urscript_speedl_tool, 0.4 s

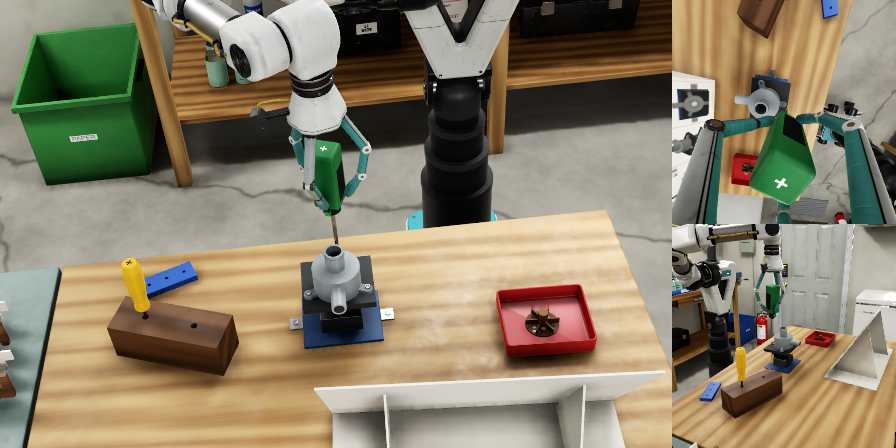R -91 961 1088, 2 100 1, 30 -2 95, 38, tips 0 -22 198, 23 14 198, -25 14 198. Camera 1198, -6 68 73, 100 8 0

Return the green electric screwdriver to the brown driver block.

speedl(in_tool([0.006, -0.003, 0.027, 0.08, -0.02, 0.00]), a=5)
rq_move(222)
set_thumb([0.000, 0.000, 0.000])
set_index([0.000, 0.000, 0.000])
set_middle([0.000, 0.000, 0.000])
